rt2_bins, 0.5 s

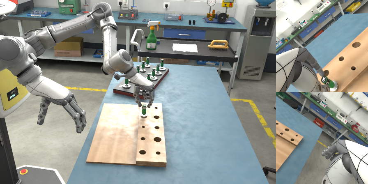R 495 -355 261, 0 0 -100, 100 0 0, 104, tips 9 -10 133, 25 112 135, 7 113 135, -11 113 131. L 687 93 89, 5 0 -100, -100 6 -5, 13, tips 15 -30 135, 16 -71 136, 7 -47 80, -11 -43 71. Base. Camera 795 -954 694, -12 88 -46, 99 15 3

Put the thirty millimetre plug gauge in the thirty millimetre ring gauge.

0 128 128 128 128 128 128 0 128 128 128 128 128 128 128 128 128 128 128 128 128 128 113 128 128 128 255 129 122 127 129 134 127 128 128 128 128 128 128 128 128 128
